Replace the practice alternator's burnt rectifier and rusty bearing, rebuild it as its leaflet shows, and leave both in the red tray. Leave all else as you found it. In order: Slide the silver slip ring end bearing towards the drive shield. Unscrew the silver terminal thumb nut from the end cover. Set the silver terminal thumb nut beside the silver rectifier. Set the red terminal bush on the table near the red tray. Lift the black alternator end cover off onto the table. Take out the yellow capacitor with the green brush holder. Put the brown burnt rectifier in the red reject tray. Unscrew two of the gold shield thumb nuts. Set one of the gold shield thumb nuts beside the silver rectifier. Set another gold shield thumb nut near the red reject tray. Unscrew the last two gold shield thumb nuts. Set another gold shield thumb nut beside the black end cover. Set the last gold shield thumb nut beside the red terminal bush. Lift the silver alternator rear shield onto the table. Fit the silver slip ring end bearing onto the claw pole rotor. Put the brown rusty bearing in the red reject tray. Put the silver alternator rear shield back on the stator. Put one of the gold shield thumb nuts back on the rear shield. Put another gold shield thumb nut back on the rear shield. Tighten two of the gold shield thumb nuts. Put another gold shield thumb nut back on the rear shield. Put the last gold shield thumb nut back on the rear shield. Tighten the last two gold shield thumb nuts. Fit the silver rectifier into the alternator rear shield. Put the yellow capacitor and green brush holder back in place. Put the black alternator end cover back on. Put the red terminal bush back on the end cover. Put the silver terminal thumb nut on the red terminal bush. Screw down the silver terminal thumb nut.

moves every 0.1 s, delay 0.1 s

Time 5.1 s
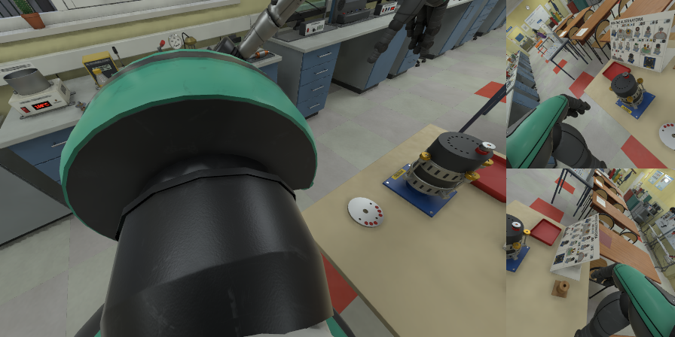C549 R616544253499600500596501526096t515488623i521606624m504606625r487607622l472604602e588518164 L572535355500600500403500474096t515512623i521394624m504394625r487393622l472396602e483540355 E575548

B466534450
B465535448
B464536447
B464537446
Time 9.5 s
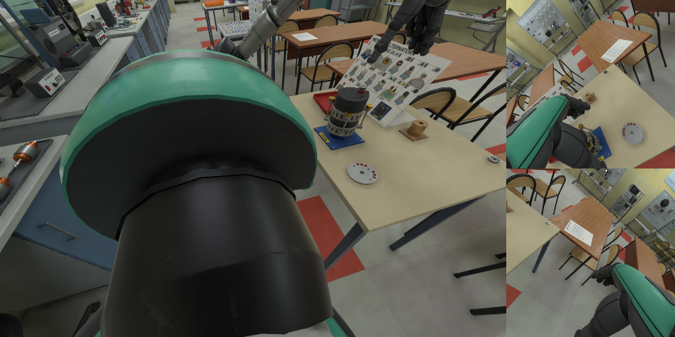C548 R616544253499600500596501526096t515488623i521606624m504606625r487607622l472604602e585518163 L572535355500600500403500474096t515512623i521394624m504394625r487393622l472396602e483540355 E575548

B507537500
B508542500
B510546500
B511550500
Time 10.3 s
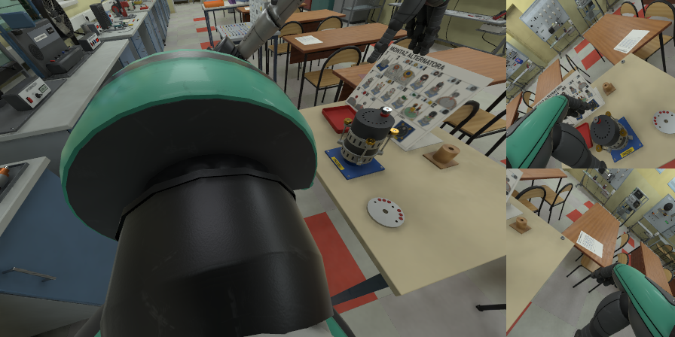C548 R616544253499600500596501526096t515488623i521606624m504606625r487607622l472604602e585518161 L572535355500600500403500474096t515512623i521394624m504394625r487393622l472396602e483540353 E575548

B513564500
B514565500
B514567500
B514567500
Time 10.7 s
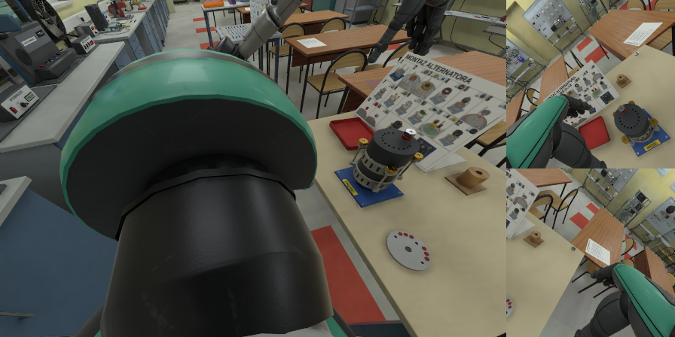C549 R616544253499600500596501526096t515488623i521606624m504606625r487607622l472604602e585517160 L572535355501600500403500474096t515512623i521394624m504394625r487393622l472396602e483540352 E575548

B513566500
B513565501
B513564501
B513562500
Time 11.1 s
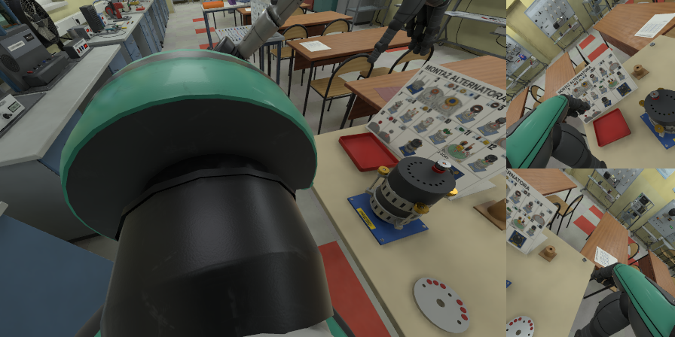C549 R616544253499600499596501526096t515488623i521606624m504606625r487607622l472604602e585517160 L572535355501600500403500474096t515512623i521394624m504394625r487393622l472396602e483540352 E575548

B512559500
B511556500
B511553500
B510549500
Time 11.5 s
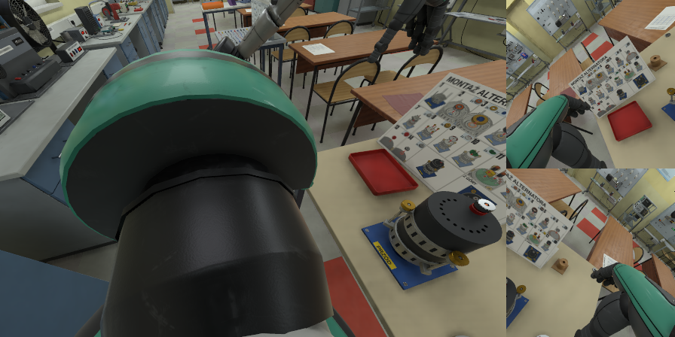C549 R616544253499600499596501526096t515488623i521606624m504606625r487607622l472604602e585517160 L572536355500600500403500474096t515512623i521394624m504394625r487393622l472396602e483540352 E575548

B509544500
B508539500
B507534501
B506529501
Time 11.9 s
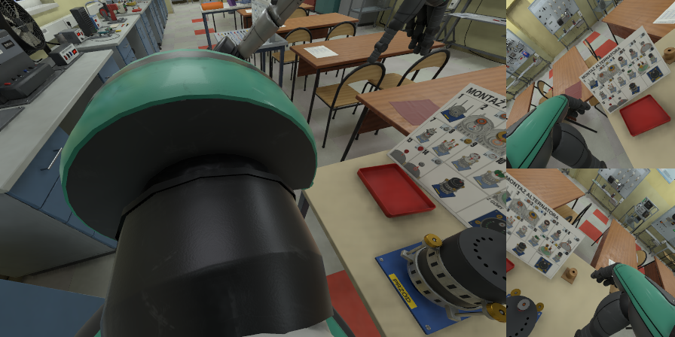C549 R616544253499600499596501526096t515488623i521606624m504606625r487607622l472604602e585517161 L572536355501600500403500474096t515512623i521394624m504394625r487393622l472396602e483540353 E575548

B505524500
B504518500
B503511500
B501505500
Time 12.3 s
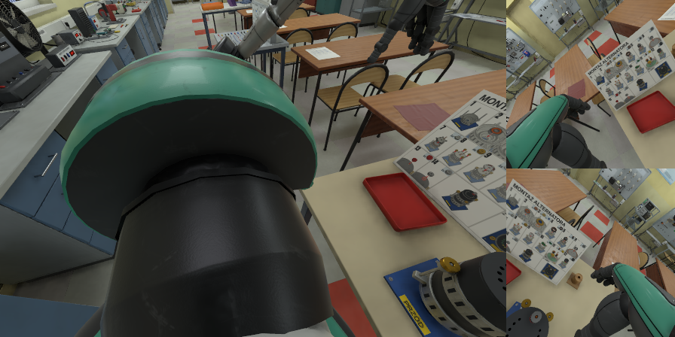C549 R616544253499600499596501526096t515488623i521606624m504606625r487607622l472604602e585517162 L572536355501600499403500474096t515512623i521394624m504394625r487393622l472396602e483540354 E575548

hold
hold
hold
hold
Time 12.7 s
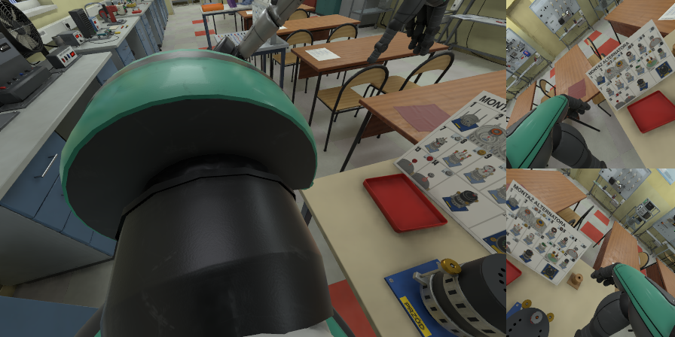C548 R616544253499600500596501526096t515488623i521606624m504606625r487607622l472604602e585517164 L572535355501600500403500474096t515512623i521394624m504394625r487393622l472396602e483540356 E575548

hold
hold
hold
hold
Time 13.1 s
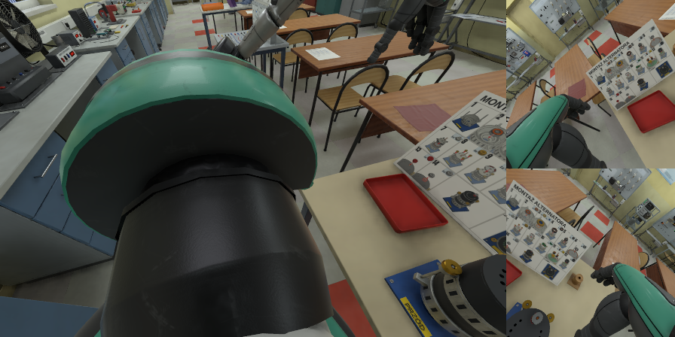C549 R616544253499600499596501526096t515488623i521606624m504606625r487607622l472604602e584517163 L572535355500600500403500474096t515512623i521394624m504394625r487393622l472396602e483540355 E575548

hold
hold
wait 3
E492500
E471500
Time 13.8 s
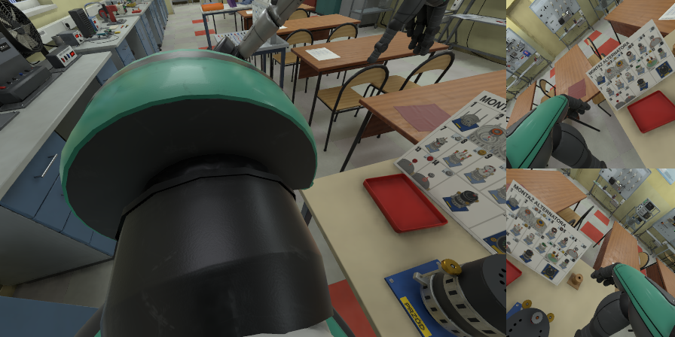C549 R616544253499600499596501526096t515488623i521606624m504606625r487607622l472604602e585517164 L572535355500600500404500474096t515512623i521394624m504394625r487393622l472396602e483540356 E575548

E441500
E408500
E379500
E359500
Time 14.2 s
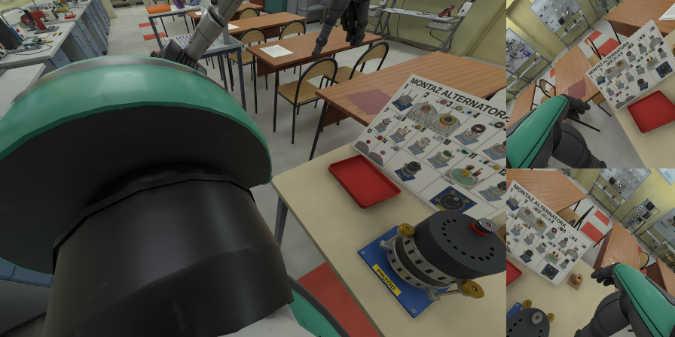C549 R606543283499600499586501551096t515488623i521606624m504606625r487607622l472604602e599517189 L536535369501600500414500449096t515512623i521394624m504394625r487393622l472396602e450540347 E560548

E348500
E349500
E360500
E381501
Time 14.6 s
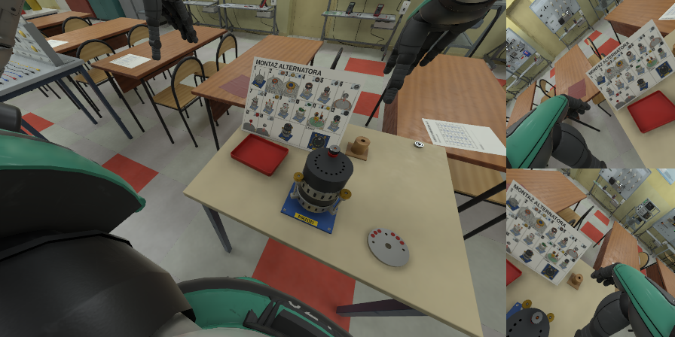C551 R552543336500600499538501592096t515488623i521606624m504606625r487607622l472604602e603517257 L444535363500600500462500408096t515512623i521394624m504394625r487393622l472396602e389540293 E523548

E410501
E445500
hold
hold
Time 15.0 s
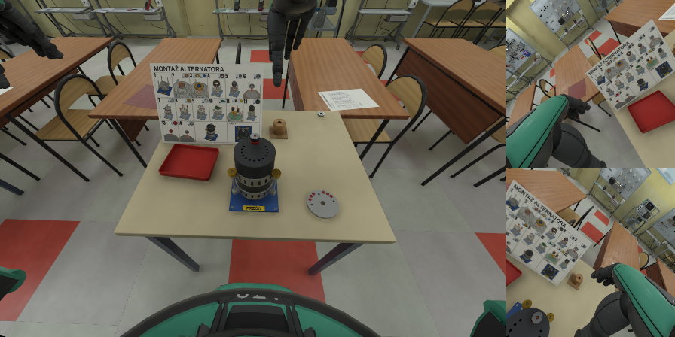C551 R509543348500600499501501600096t515488623i521606624m504606625r487607622l472604602e586517293 L399535333500600500498500400096t515512623i521394624m504394625r487393622l472396602e373540248 E501548

hold
hold
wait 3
R499500499500500501500
R497502498498500503500
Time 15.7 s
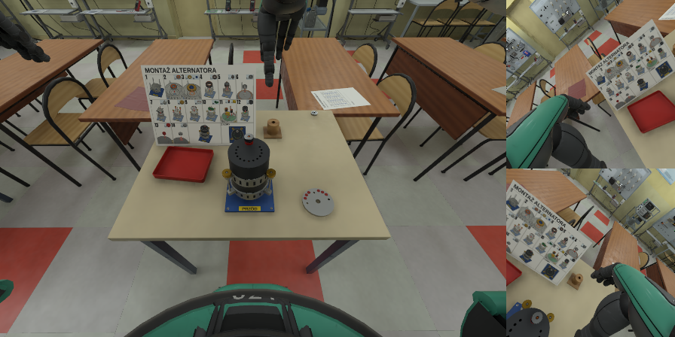C551 R507543348500600499499501600096t515488623i521606624m504606625r487607622l472604602e585517295 L397535331500600500500500400096t515512623i521394624m504394625r487393622l472396602e373540246 E500548

R493505496496500506500
R489507494495500509500e503502499
R485508491493501513500e505502498
R481508488490502517500e506504498
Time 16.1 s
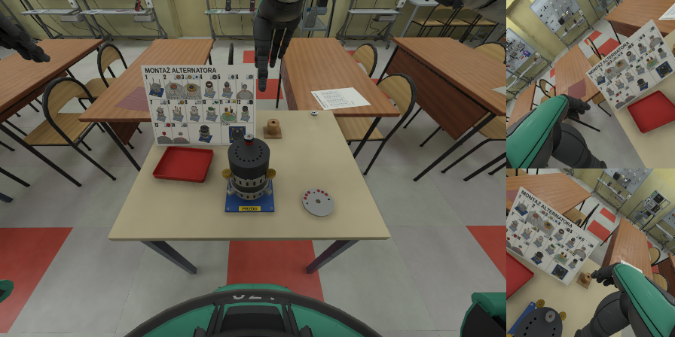C551 R503545346490599493499507600096t515488623i521606624m504606625r487607622l472604602e585518294 L397535331500600500500500400096t515512623i521394624m504394625r487393622l472396602e373540246 E500548

R478508485487503520500e505506498
R475506482484504523500e508508498
R473503480481506527500e508510498
R472497478477508529500e510512497
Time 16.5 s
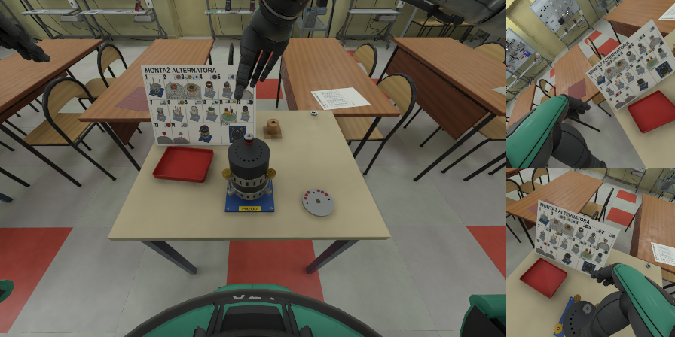C551 R491548338459587474499528596096t515488623i521606624m504606625r487607622l472604602e588520294 L397535331500600500500500400096t515512623i521394624m504394625r487393622l472396602e373540246 E500548

R472491478473510531500e511512496
R473484480469513533500e512512495
R476477484465515534500e511511495
R481470490461517535500e512513494
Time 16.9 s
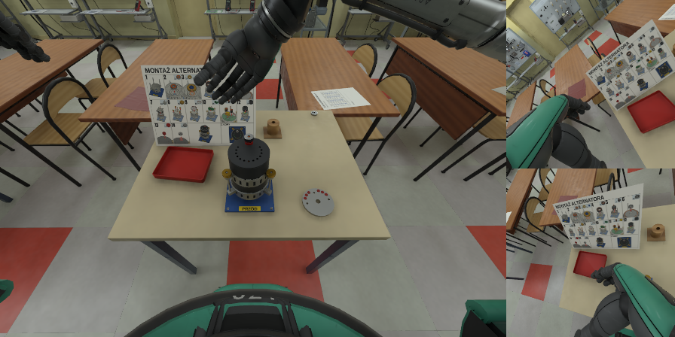C551 R477541328421543457493564577096t515488623i521606624m504606625r487607622l472604602e592525292 L397535331500600500500500400096t515512623i521394624m504394625r487393622l472396602e373540246 E500548

R487463497457519536500e513514493
R494458506453520536500e512513493
R503458515450520535500e511514493
R512458523448519535500e511513492
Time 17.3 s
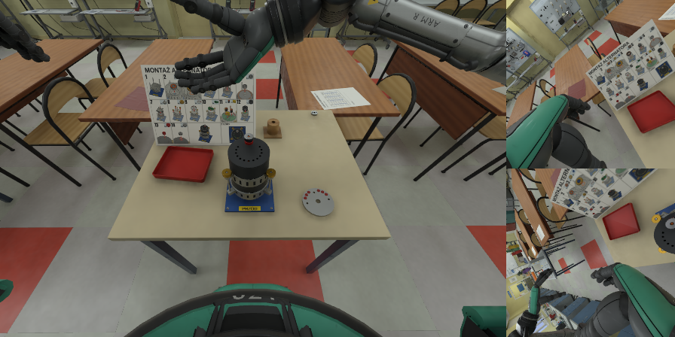C551 R472522329406472479467590529096t515488623i521606624m504606625r487607622l472604602e597530290 L397534331500600500500500400096t515512623i521394624m504394625r487393622l472396602e373539246 E500548

R519460529446518535500e512511491
R526465533445516535500e510511492
R531472534445514534500e511511491
R534480533446512533500e510509491
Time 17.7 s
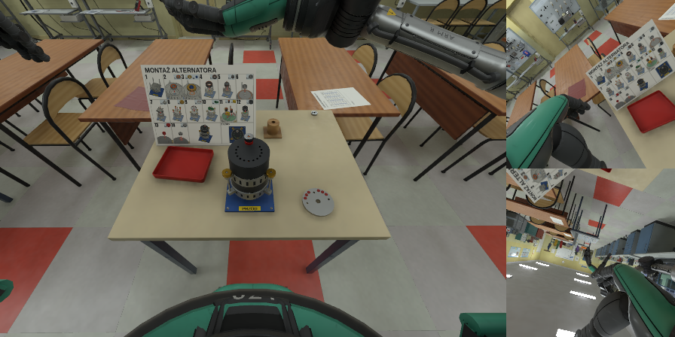C551 R482505345434438542426563476096t515488623i521606624m504606625r487607622l472604602e601534286 L397534331500600500500500400096t515512623i521394624m504394625r487393622l472396602e373540246 E500548

R534489529447511532500
R533497524447509531500
R531506518448507530500e509508491
R527514512449506528500e507509492
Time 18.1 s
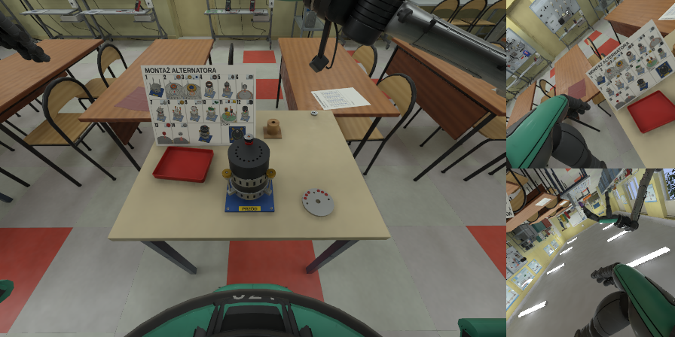C551 R497503359468471590406495465096t515488623i521606624m504606625r487607622l472604602e606537282 L397535331500600500500500400096t515512623i521394624m504394625r487393622l472396602e373540246 E500548

R522521505450506526500
R518526497451505523500
R515530490453504520500e507504492
R513531485455505517500e507505492
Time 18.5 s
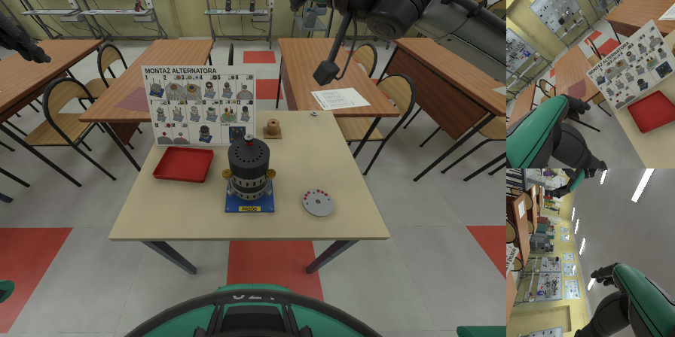C551 R507516360475533591416445497096t515488623i521606624m504606625r487607622l472604602e609539279 L397535331500600500500500400096t515512623i521394624m504394625r487393622l472396602e373539246 E500548

R513533481457505513500e508504491
R516533479460505509500e508502490
R520534478463505504500e509503489
R526533479467505499500e509502488
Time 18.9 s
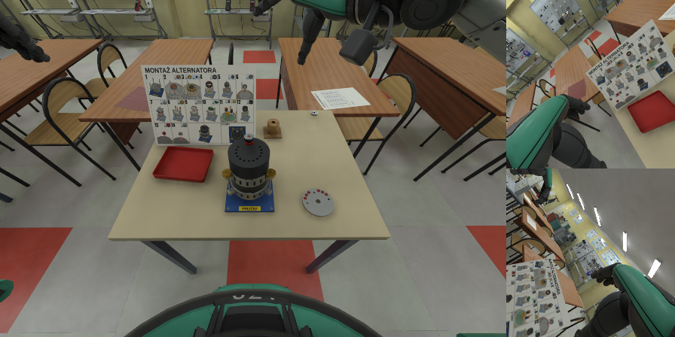C551 R514532350472577558428443540096t515488623i521606624m504606625r487607622l472604602e612541275 L397535331500600500500500400096t515512623i521394624m504394625r487393622l472396602e373539246 E500548

R531533480471504495500e509501487
R537532482476502491500e509501486
R541529485480500489500e509501486
R541525486483498488500e508500487
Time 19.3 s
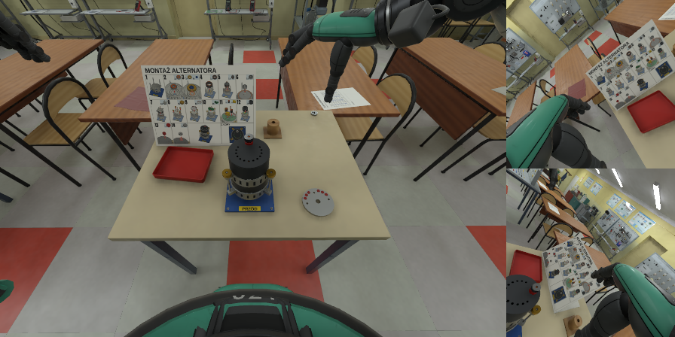C551 R528547340482595524427470562096t515488623i521606624m504606625r487607622l472604602e616542269 L397535331500600500500500400096t515512623i521394624m504394625r487393622l472396602e373539246 E500548

R538521487487496489500e507500487
R534515489490495490500e506499489
R528512491492495492500e504499493
R521508493494496494500
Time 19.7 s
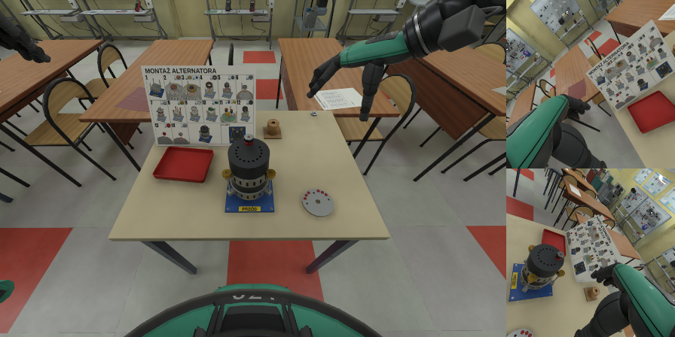C551 R544555334495600505421493561096t515488623i521606624m504606625r487607622l472604602e620542263 L397535332500600500500500400096t515512623i521394624m504394625r487393622l472396602e373539246 E500548

R514505495496497496500
R507502497
hold
hold
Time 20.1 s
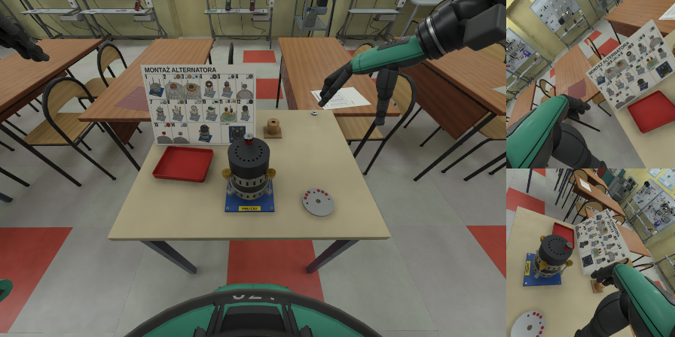C551 R550557331500600500419500558096t515488623i521606624m504606625r487607622l472604602e621541260 L397534331500600500500500400096t515512623i521394624m504394625r487393622l472396602e373540246 E500548

hold
L508505500500505500500t500499500i500501500m500501500r500501500l500501500
L517511500500510500500t500494501i500506501m500507500r500507500l500505503
L524515501500514500500t500489501i500511501m500512500r500512500l500508504
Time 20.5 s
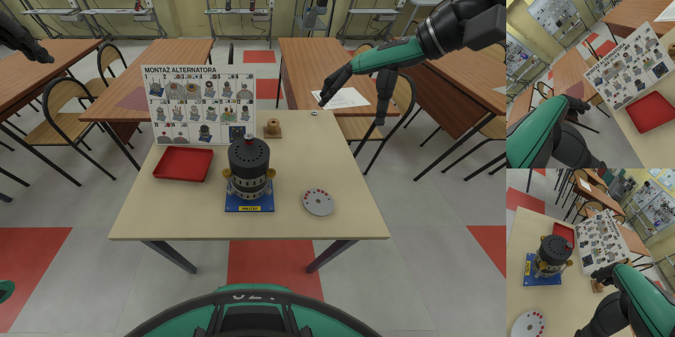C551 R550557332500600500419500558096t515488623i521606624m504606625r487607622l472604602e621541260 L399536331500600500495500400096t515511623i521395625m504394625r487394622l472397603e373540246 E500548

L529517501500516500500t500485501i500514501m500512500r500512500
L530519500500517500500t500487500i500512500m500512500r500512500l501507503
L530518500500518500500t500488500i500511500m500512500r500512500l501506503
L530518501500518499500t500494500i500510500m500512500r500512500l500510503
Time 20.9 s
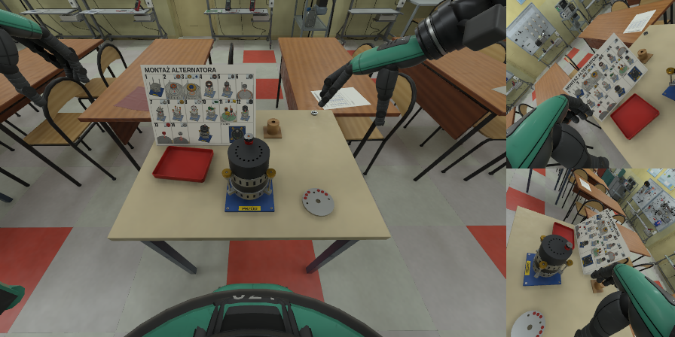C551 R550557332500600500419500558096t515488623i521606624m504606625r487607622l472604602e621541260 L411544332500600500472500404070t515495624i521411626m504410625r488409622l472405607e373544247 E500548

L531518501500518499500t500494500i500505500m500505500r500505500l500510502
L530519501500517500500t500499500i500499500m500499500r500504500l500505500
L530519501500517500500t501483498i500507499m500503499l500502499
L530518500500518499500t500499500i500502500m500503500l499494498
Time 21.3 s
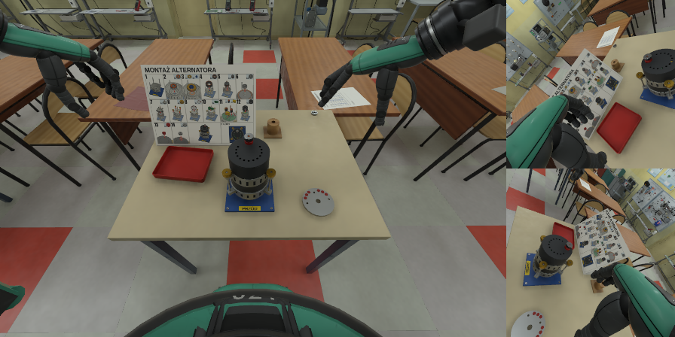C551 R550557332500600500419500558096t515488623i521606624m504606625r487607622l472604602e621541260 L424552332500600500447500415057t515489624i521417626m504416625r488418622l473418611e376550251 E500548

L530518500500518499500t500489499i500507500m500505500l499498498
L530518501500517500500t499506500i500498500m500501500
L530518501500517500500t500504500l499499499
L526516501500515500500m500499500l500500499
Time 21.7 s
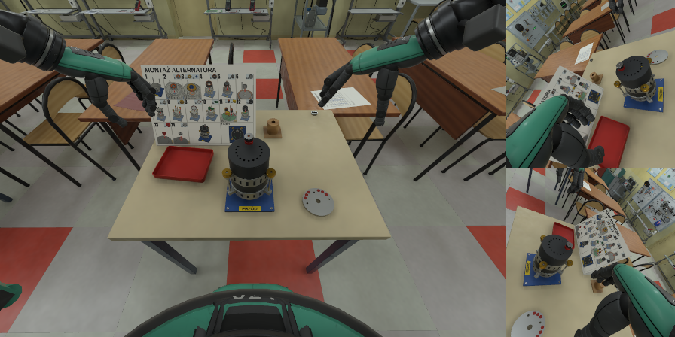C551 R550557332500600500419500558096t515488623i521606624m504606625r487607622l472604602e621541261 L438560333500600500427500432046t515482624i521422625m504421625r488419622l473417610e380556258 E500548

L520513500500512500500
L511506500
L504501500500502499500
hold
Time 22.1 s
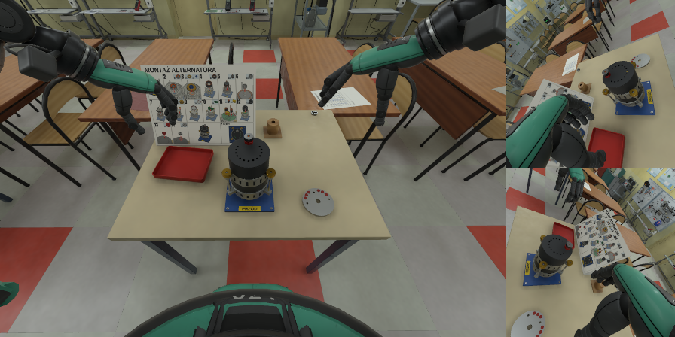C551 R550557332500600500419500558096t515488623i521606624m504606625r487607622l472604602e621541260 L445564333499600500418499443051t515486624i521420625m504420625r488419622l473418609e384560262 E500548

L499500499
hold
R501501502500501500500
R503506510500505500500
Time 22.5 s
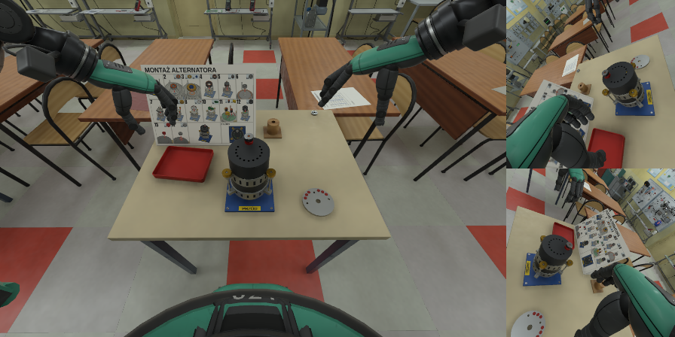C551 R550557332500600500419500558096t515488623i521606624m504606625r487607622l472604602e621541260 L445564333500600500417500444052t515486624i521420625m504420625r488419622l473418609e384560262 E500548

R506512519500510500500
R509517527500514500500
R510520533500516500500
R511521535500517500500
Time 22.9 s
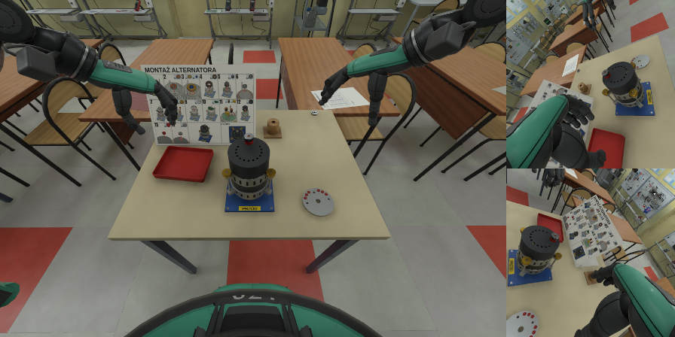C551 R553563341500600500429500571096t515488623i521606624m504606625r487607622l472604602e620542262 L445564333500600500417500444052t515486624i521420625m504420625r488419622l473418609e384560262 E500548

R511521535500518500500
R511521535501518500500
R511521535501518500500
R511521535501518499500
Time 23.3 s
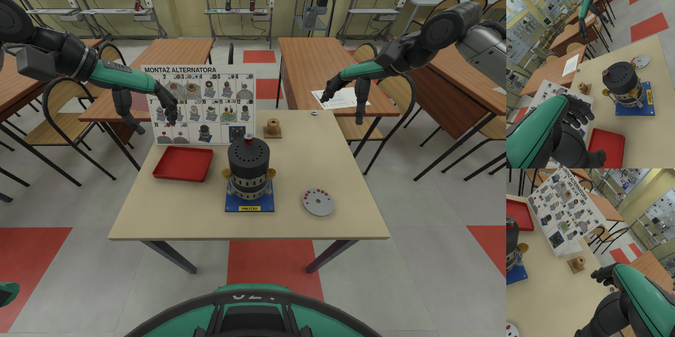C551 R557572356500600499450500587096t515488623i521606624m504606625r487607622l472604602e616546268 L445564333500600500417500444052t515486624i521420625m504420625r488419622l473418609e384560262 E500548

R511521536501518499500
R511521536501518500500
R511522535501518500500
R511522535501518500500
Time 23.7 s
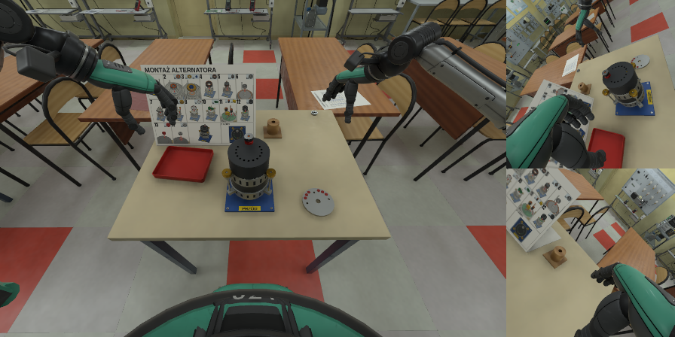C551 R562582371500600499475501597096t515488623i521606624m504606625r487607622l472604602e610550275 L445564333500600500417500444052t515486624i521420625m504420625r488419622l473418609e384560262 E500548

R511521535501518500500
R511521535500518499500e476502521
R511520535501518499500e474500521
R509517531501516499500e475500518
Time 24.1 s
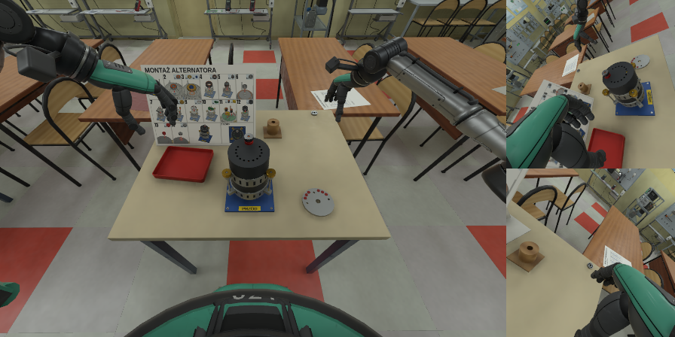C551 R567592387500600498502502600096t515488623i521606624m504606625r487607622l472604602e601552284 L445565333500600500417500444052t515486624i521420625m504420625r488419622l473418609e384560262 E500548

R507515524501512500500 L500500500
R504508514501507500500
hold
hold
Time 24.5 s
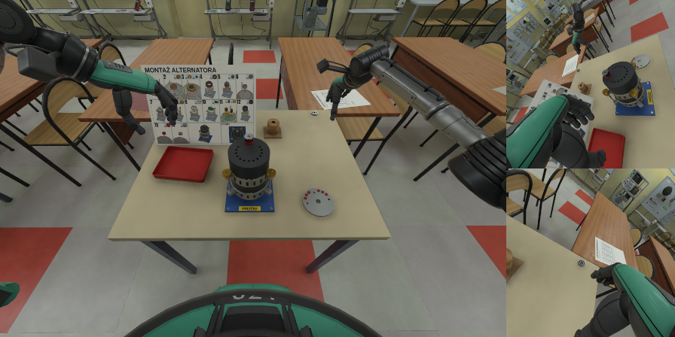C551 R570597395500600499517501599096t515488623i521606624m504606625r487607622l472604602e592552290 L445565333500600500417500444052t515486624i521420625m504420625r488419622l473418609e384560262 E500548

hold
hold
hold
R501500500
R502499499 B500500501
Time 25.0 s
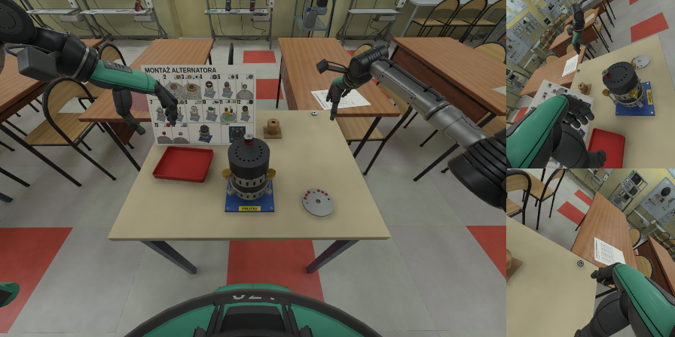C551 R570597395500600499517501599096t515488623i521606624m504606625r487607622l472604602e592552290 L445565333500600500417500444052t515486624i521420625m504420625r488419622l473418609e384560262 E500548

R503499499500501500500 B500500502
R503499498 B500499504
R504500498500501500500 B500499505
R505500497500501500500 B499499506
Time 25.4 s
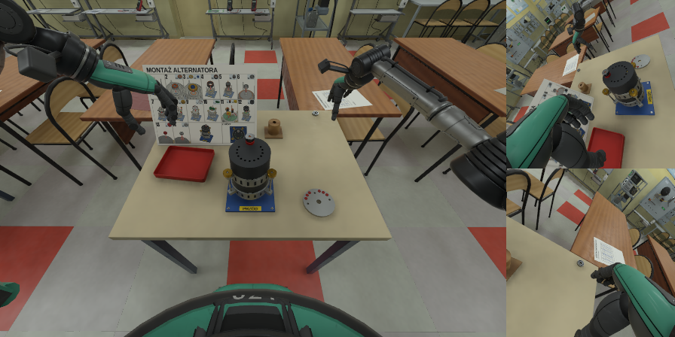C551 R571597395500600500518500598096t515488623i521606624m504606625r487607622l472604602e593552289 L445565333500600500417500444052t515486624i521420625m504420625r488419622l473418609e384560262 E500548

R507500497500501500500 B499499507
R508499496500502500500 B500498508
R509499495500502500500 B500498509
R510500495500502500500 B499498510
